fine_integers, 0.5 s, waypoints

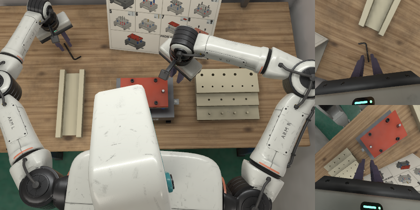R 427 -75 202, 0 0 -100, 66 75 0, 20. L 593 379 48, -1 0 -100, -59 81 0, 24. Base. Camera 91 -22 1104, 25 1 -97, 5 -100 1
42654,-7528,20207,-11027,-29411,-53,2044,59328,37914,4844,9690,-29806,16,2449,0,0,0

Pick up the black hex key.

42651,-7527,20188,-11030,-29406,-55,2044,59392,37997,1140,9635,-29916,-9,2449,-6,0,1
